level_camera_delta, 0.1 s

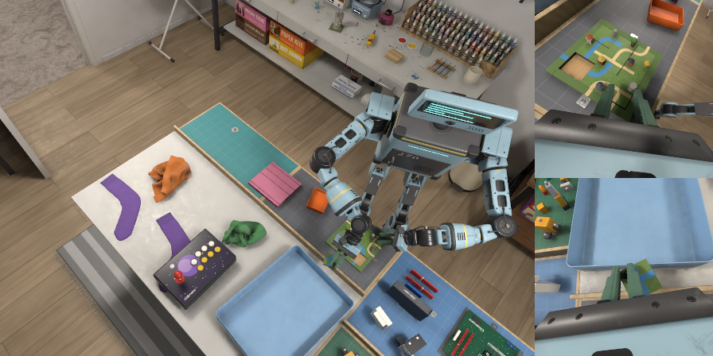R 362 1488 592, -41 75 -52, -79 0 62, 12. L 605 1553 744, -66 69 29, 39 0 92, 32. Base. Camera 1624, 5 83 56, 100 -5 0

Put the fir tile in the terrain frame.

R537511510495511498488 L526493457500484500500 B500500500
